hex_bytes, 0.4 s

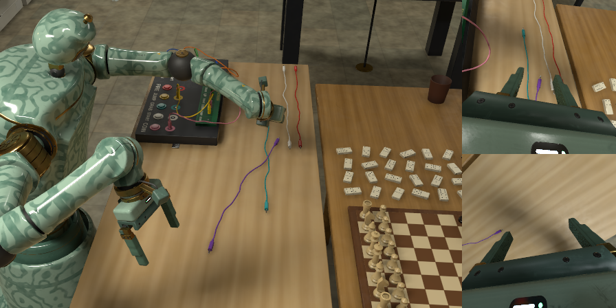R -146 847 817, 31 94 -15, -45 1 -89, 110. L 136 965 1471, 27 65 71, 94 0 -35, 57. Base. Camera 1840, 0 60 80, 100 -1 0

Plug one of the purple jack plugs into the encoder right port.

8008008008008008000005AF8679DC69E9EA9087AB800800800
